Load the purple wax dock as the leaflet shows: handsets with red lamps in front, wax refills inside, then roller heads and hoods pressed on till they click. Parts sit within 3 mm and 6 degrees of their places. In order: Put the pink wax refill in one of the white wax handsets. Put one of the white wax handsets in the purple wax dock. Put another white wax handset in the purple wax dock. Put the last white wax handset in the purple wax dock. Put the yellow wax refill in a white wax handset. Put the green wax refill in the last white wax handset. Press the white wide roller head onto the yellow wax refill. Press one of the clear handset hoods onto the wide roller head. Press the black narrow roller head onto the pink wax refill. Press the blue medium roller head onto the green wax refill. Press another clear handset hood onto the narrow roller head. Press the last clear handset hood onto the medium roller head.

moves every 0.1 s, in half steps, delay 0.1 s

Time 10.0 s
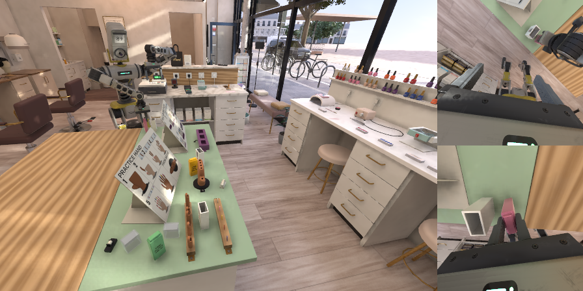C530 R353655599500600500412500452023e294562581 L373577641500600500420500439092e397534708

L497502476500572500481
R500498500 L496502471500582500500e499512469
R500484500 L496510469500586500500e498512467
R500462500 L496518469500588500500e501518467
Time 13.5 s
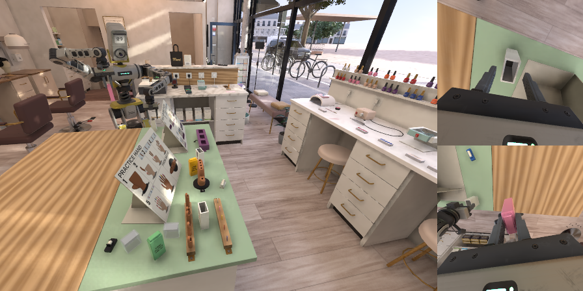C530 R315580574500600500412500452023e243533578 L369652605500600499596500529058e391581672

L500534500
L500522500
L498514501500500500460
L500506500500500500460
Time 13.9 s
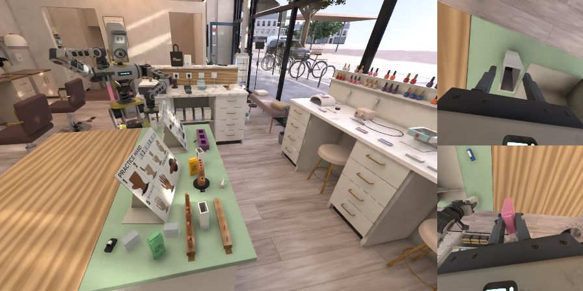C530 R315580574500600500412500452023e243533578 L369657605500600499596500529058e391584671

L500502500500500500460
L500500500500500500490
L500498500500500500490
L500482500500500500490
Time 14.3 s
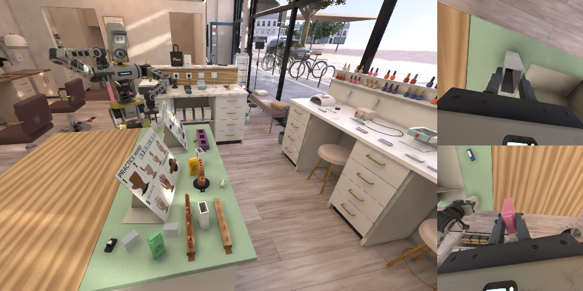C530 R315580574500600500412500452023e243533578 L369658605500600499596500529034e390584671

L500460500
L500426500e508456501
L500398500
L501380502
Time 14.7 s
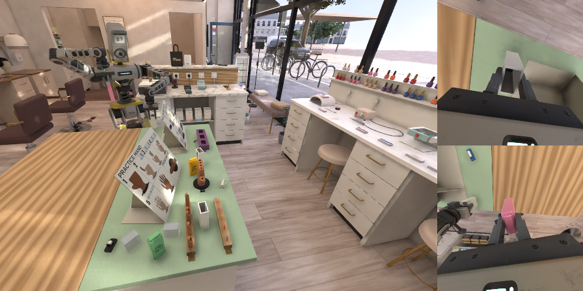C530 R315580574500600500412500452023e243533578 L369647605500600499596500529034e392580672

L504374507
L514370519e513434521
L530372537e520432538
L550372560e530438564
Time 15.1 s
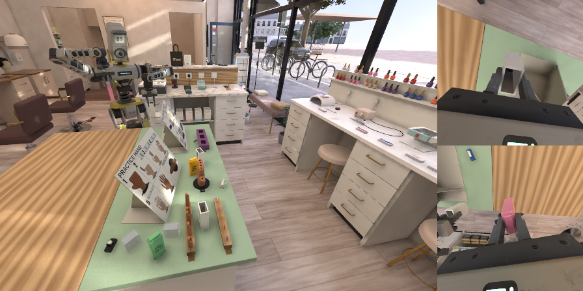C530 R314580574500600500412500452023e243533578 L371620608500600499596500529034e394566675

L564372579e532444579
L567378582e526450581
L560388575e517456571
L543416555e507468547
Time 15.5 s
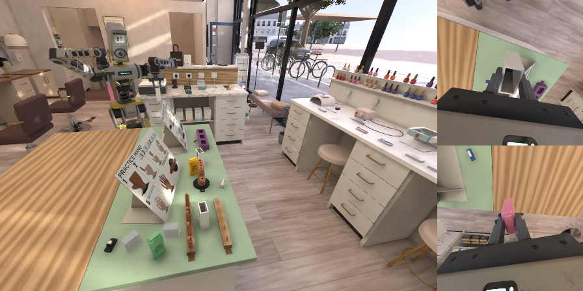C530 R315580574500600500412500452023e243532578 L384594623500600499596500529034e400554691

L526446533e503480527
L515476514
L505492503
hold
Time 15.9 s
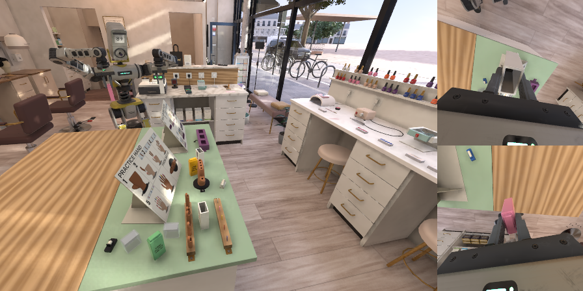C530 R315580574500600500412500452023e243532578 L389584630500600499596500529034e402549698

hold
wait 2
B499500505
B499500513
B500500523
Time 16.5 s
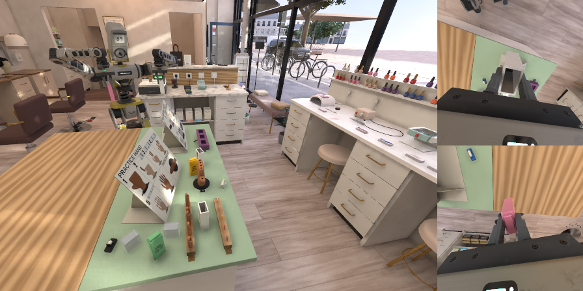C530 R316580575500600500413500451023e244532578 L390584631500600500595500530034e401549700

R501498502 L503498503 B501500532
B500500541
R501498502 B500500549
B500500557
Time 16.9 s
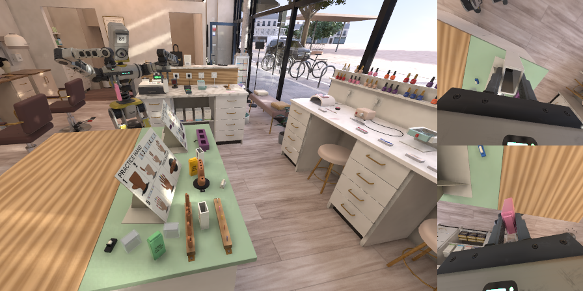C530 R329580579500600500419500441023e258532574 L396584644500600500591500541034e399549714

R501500502 B500500564
R503500500 L501500502 B500500570
B500500574
B500500578
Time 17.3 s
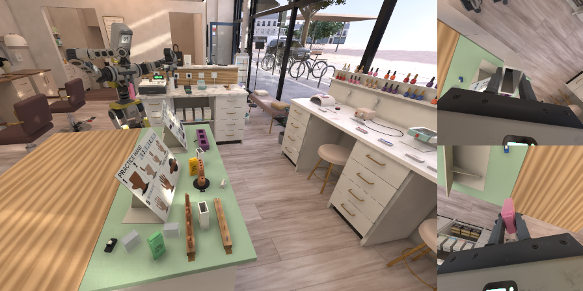C530 R351580591500600500433500426023e282532571 L403584668500600499581500559034e392549737

B500500580
R500500500500498500500 B501500582
B501500583
B500500582
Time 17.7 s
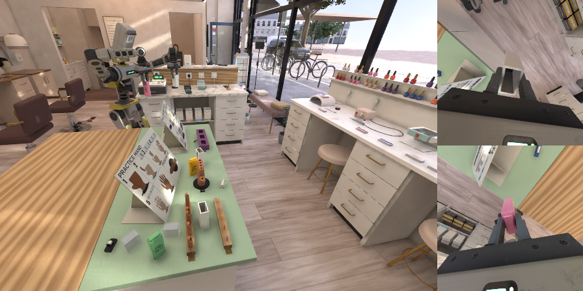C530 R373580610500600500454500411023e311532574 L404584698500600500564500577034e377549762

R498498501 B500500580
B500500577
B500500573
B500500568
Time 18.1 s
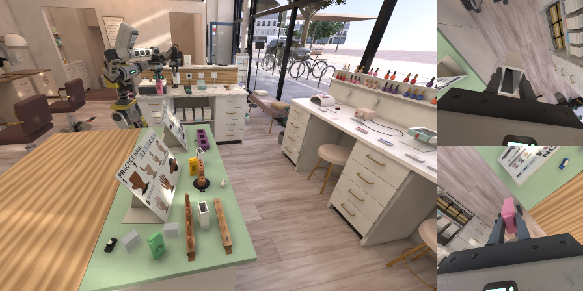C530 R388580633500600500475500403023e336532584 L399584725500600500545500589034e357549781

B500500562
B500500555
B500500547
R500500497 L500500497 B500500538
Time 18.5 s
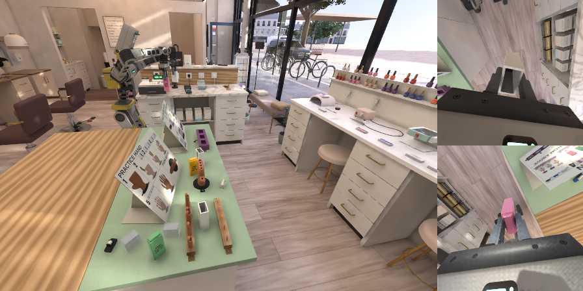C530 R396580649500600500490500400023e350532591 L392584743501600500531500595034e344549790

B500500530
R499500498500502500500 B500500521
R499498498 B500500511
L502498499 B502500503
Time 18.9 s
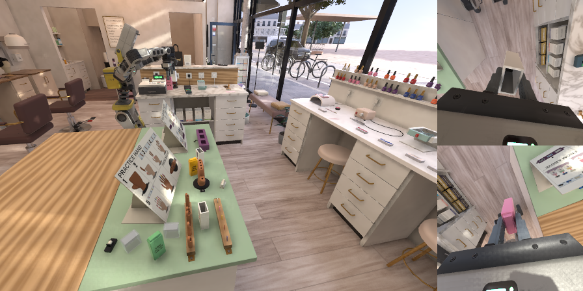C530 R398580658500600500498500400023e358532598 L387584751501600500523500597034e335549795

R500498497 L500498497 B506500499
B513500499
B520500500
B526500500
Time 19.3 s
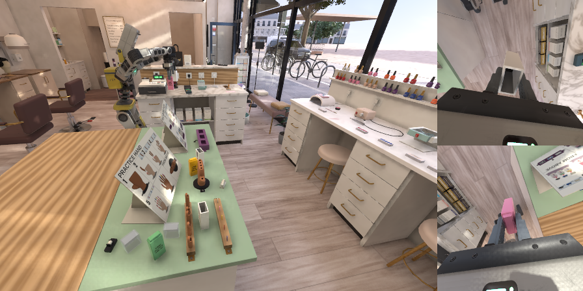C530 R402580659500600500498500400023e361532599 L391584751501600500523500597034e337549796

B532500499
R500500500 B539500499
B545500499
B550500498
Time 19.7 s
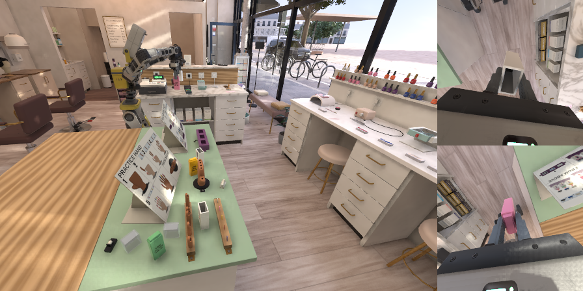C530 R416580662500600500497500400023e374532601 L405584754501600500523500597034e350549799

B554500498
B558500498
B562500499
B566500498
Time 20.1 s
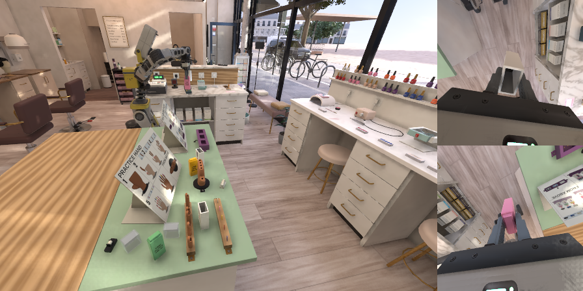C530 R439580666500600500497500400023e396532606 L429584759501600500524500597034e373549804

B569500498
B571500498
B573499498
B574499498
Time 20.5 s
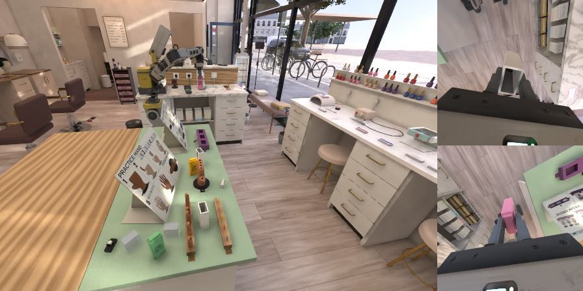C530 R468580672500600500496500400023e424532612 L458584765501600500524500597034e402549810

B574500498
B574500498
B573500498
B572500498
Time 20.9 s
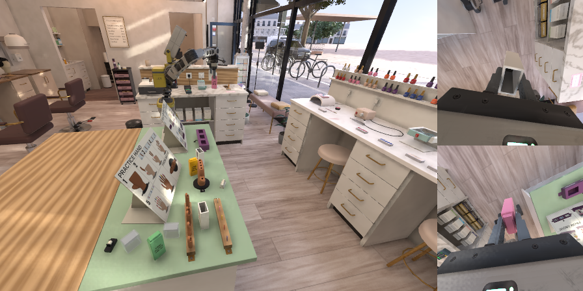C530 R503580679500600500496500400023e462532619 L494584771500600500525500597034e442549817

B569500498
B566500498
B563500498
B560500498
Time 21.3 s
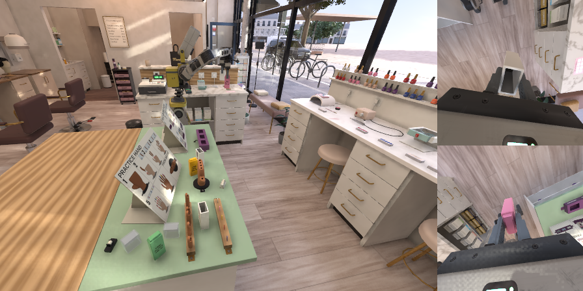C530 R528580683500600500495500400023e483532624 L519584776500600500525500597034e464549821

B556500498
B551500498
B545500499
B539500499
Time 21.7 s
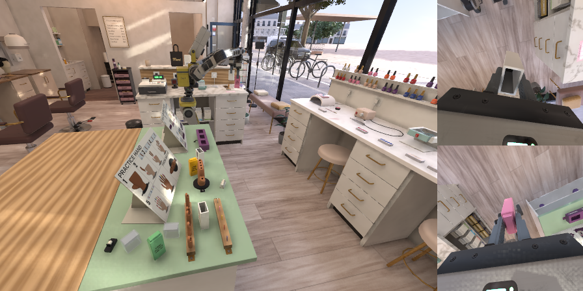C530 R551580687500600500494500400023e506532628 L543584780500600500526500597034e488549826

B534500499
B528500499
B521500499
B514500500
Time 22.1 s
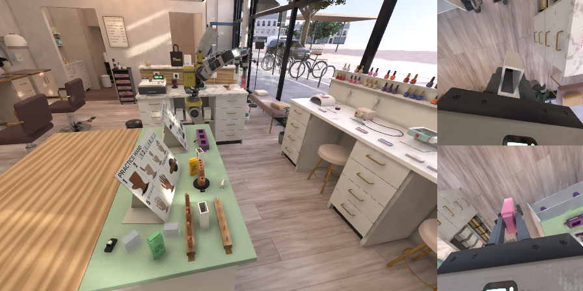C530 R565581690500600500494500400023e523532631 L557584782500600500526500596034e505549829

B507500500
B503500499
B504500495
B509500489
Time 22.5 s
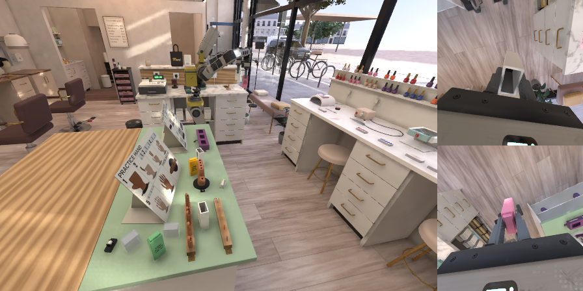C530 R566580689500600500494500400023e525532631 L559584782501600500527500596034e508549829

B515499483
B520499478
B524499473
R500500497 L502500499 B528500467
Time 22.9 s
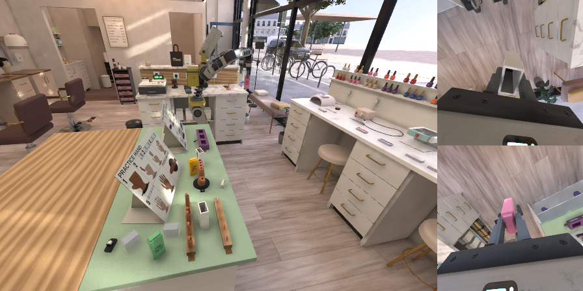C530 R572580683500600500487500401023e526532628 L570584776501600500533500594034e522549827

B533499462
B537499457
B541498452
L502498499500502500500 B545498448
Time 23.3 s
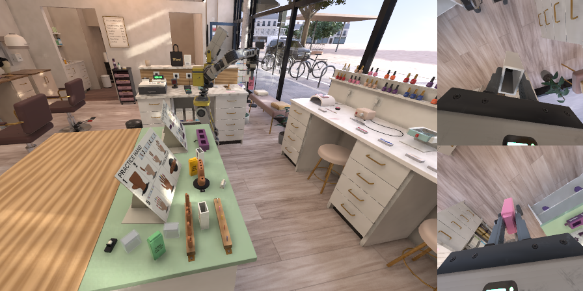C530 R581580671500600500475500403023e529532621 L592584763500600500544500590034e550549819

B549497443
B552497439
B556497435
L499500498 B559496431
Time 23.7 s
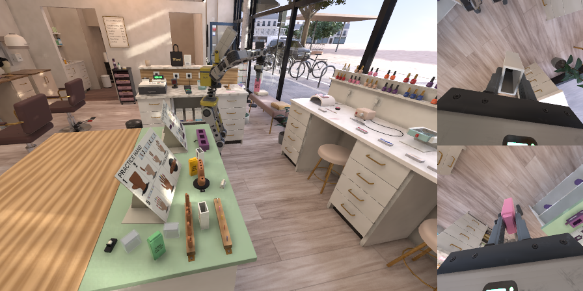C530 R590580654500600500460500408023e531532614 L615584743500600500559500581034e578549807

B562496427
R499500498 B564496425
B567495422
B569495420
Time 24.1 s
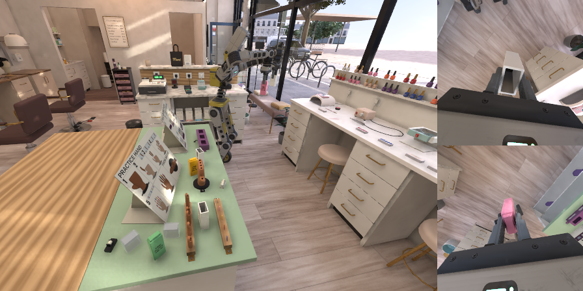C530 R598580628500600500441500419023e532532602 L642584710500600500575500566034e619549781

B570495417
B572494416
B573494415
B574494414
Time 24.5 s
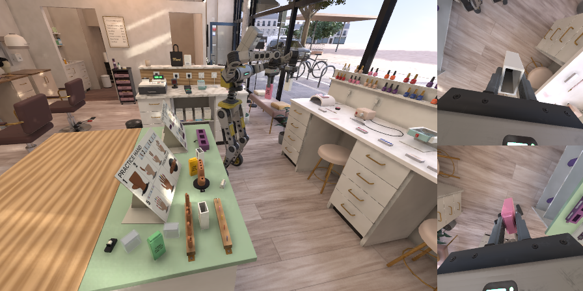C530 R601580597500600500423500436023e530532589 L663584666500600499589500546034e658549741

R499500498 B574494412
B575494412
B575494413
B574494414
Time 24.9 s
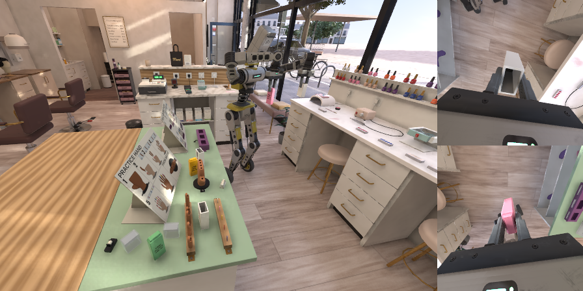C530 R595580565500600500409500458023e524533575 L673584615500600500598500521034e687549689

B573494414
L497498500 B572494415
B571495417
B569495419
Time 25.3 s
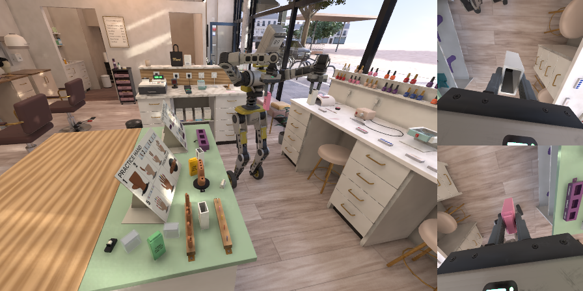C530 R579580533500600500401500485023e513533561 L668584558500600500600500493034e703549618

B567495421
B565495423
L498498501 B563496426
B560496430
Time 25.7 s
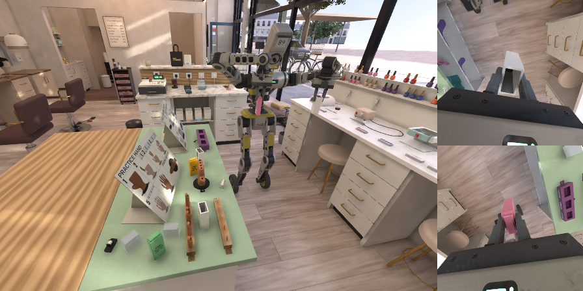C530 R560580511500600500400500508023e502533554 L653584516500600500595500470034e701549566

B557497434
B553497438
B550498441
B546498446
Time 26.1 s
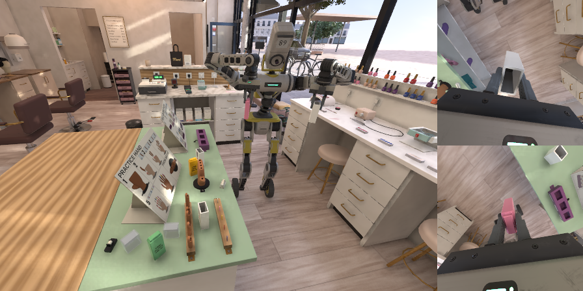C530 R541580497500600500404500527023e492533550 L633584484500600500588500453034e690549524

B542498450
L501498502 B538498455
R501498502 B534499460
B530499466
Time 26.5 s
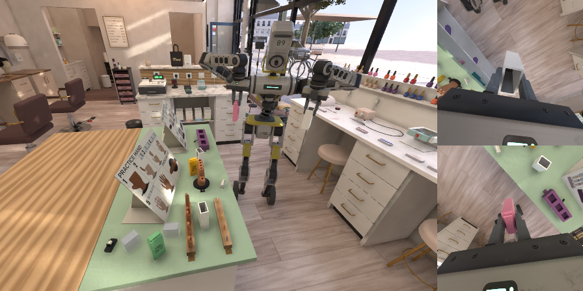C530 R525580489500600500408500540023e485532549 L615584464500600500581500441034e677549496

B525499471
B521500476
B516500482
R502498499 L504500502 B511500488
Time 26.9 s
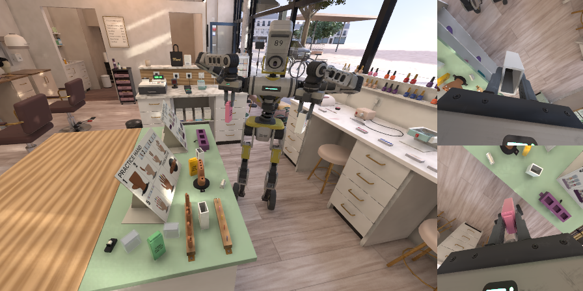C530 R517580485500600500412500547023e481532548 L605584454500600500576500435034e668549481

B506500493
R501498502
hold
hold
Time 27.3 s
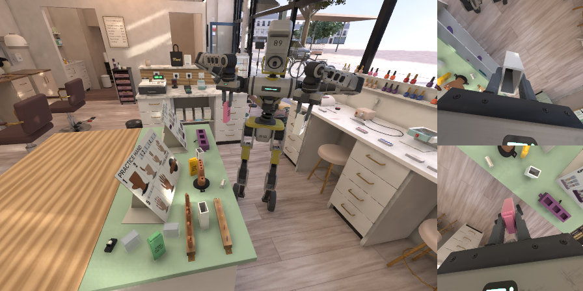C530 R516580485500600500412500548023e480532547 L603584452500600500576500434034e667550479

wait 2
B500500499
B501500494
B502500487
B504500479
